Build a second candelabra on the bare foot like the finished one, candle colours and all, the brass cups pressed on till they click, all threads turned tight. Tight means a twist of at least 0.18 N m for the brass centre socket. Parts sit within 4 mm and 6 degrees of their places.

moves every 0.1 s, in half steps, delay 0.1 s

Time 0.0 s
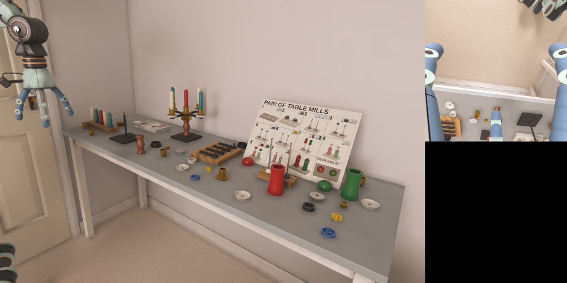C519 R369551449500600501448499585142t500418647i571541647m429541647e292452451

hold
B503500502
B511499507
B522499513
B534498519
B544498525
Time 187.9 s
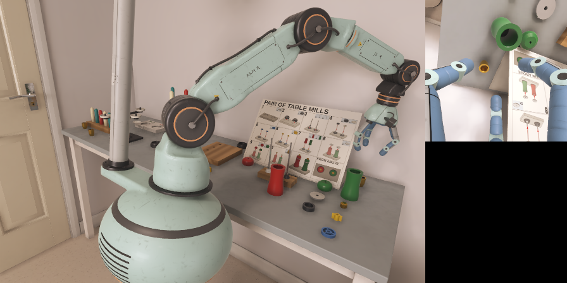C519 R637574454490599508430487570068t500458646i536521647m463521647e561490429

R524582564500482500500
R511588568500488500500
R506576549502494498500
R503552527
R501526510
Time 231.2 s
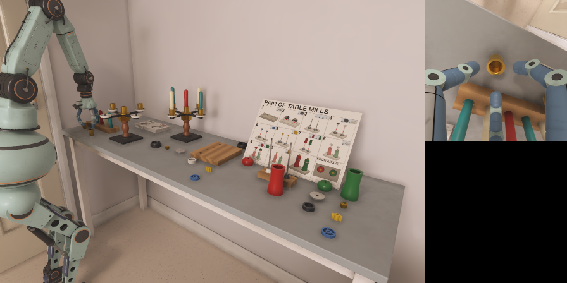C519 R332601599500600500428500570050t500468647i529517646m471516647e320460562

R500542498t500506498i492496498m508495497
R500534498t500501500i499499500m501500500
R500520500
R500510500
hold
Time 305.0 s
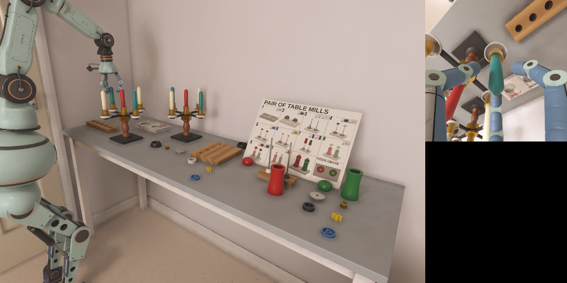C519 R364553602502600501529498596050t500467646i528516647m472516647e316451540

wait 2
R500490500
R500470500
R500446500
R498424498
R491410489
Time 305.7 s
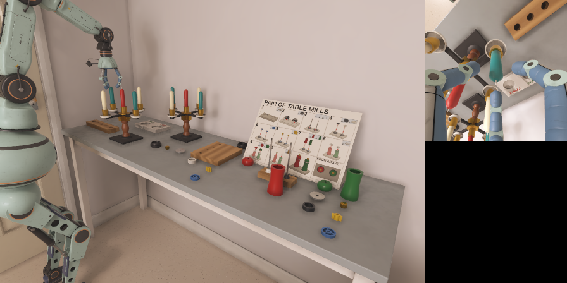C519 R364547602502600501529498596050t500467646i528516647m472516647e315450538

R481412475498500502500
R478426471497500504500
R479444473497500504500
R486466482
R495486493
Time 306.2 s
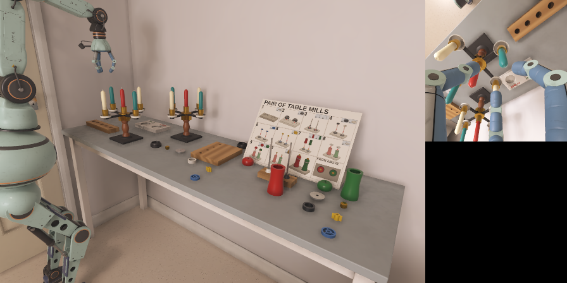C519 R359525596500600501528499596050t500467646i528516647m472516647e307447529

hold
hold
hold
hold
hold
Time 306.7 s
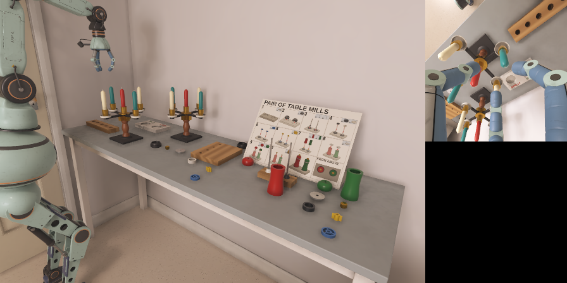C519 R359524595500600500528500596050t500467646i528516647m472516647e307447528

hold
hold
hold
hold
hold
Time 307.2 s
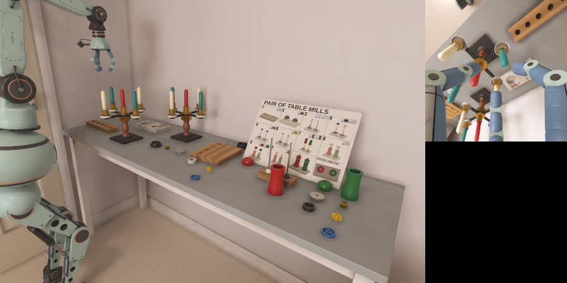C519 R359524595500600500528500596050t500467646i528516647m472516647e307447528

done
